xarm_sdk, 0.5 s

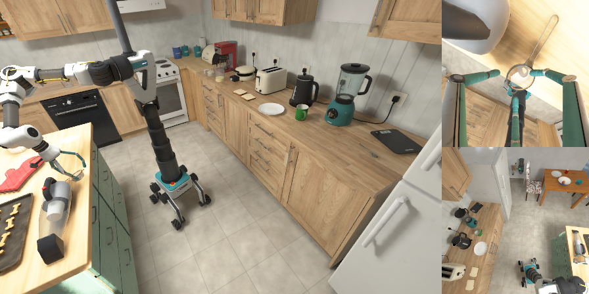R 139 -558 48, 6 24 -97, -97 23 0, 79, tips 0 -46 198, 38 22 197, -41 24 199. Base. Camera 1267 -489 763, -59 52 -62, 70 71 -7
arm.set_servo_cartesian([139.2, -558.1, 48.5, -179.9, 14.3, -103.2])
arm.set_gripper_position(385)
arm.move_thumb(0.0, -46.4, 198.1)
arm.move_index(37.9, 22.0, 197.4)
arm.move_middle(-41.1, 24.1, 198.9)
base.move(0.0, 0.0, 0.0)

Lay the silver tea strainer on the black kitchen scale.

arm.set_servo_cartesian([139.5, -558.7, 54.0, -179.8, 14.4, -105.9])
arm.set_gripper_position(419)
arm.move_thumb(0.0, -50.1, 200.0)
arm.move_index(42.5, 24.8, 199.2)
arm.move_middle(-42.8, 25.2, 199.6)
base.move(0.1, -0.1, 0.0)
